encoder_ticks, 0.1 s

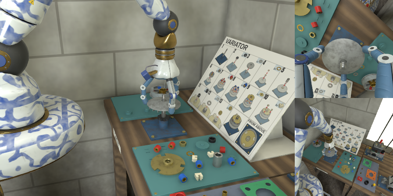R joints 0 30 9 111 -7 40 -79, 489 60 900, 0 0 -100, -5 100 0, 102, tips 0 -61 147, 51 29 146, -50 29 146. Torso joints 544. Base. Camera 205 -702 1265, 26 88 -40, 96 -29 0
2044,2392,2153,3306,1967,2501,1152,102,0,-61,147,51,29,146,-50,29,146,544,0,0,2048

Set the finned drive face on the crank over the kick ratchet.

2037,2439,2144,3314,1954,2444,1163,87,0,-40,146,22,13,142,-22,14,142,544,0,0,2048
